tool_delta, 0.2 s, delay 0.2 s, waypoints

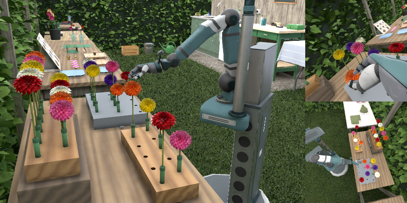R -101 396 1476, -62 40 -67, -72 5 69, 11, tips 15 29 124, 16 65 125, 7 43 74. Base. Camera 581, 0 34 94, 100 -1 0

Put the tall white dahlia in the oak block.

R490605464489501505499t500500500i500500500m500500500 B500500500
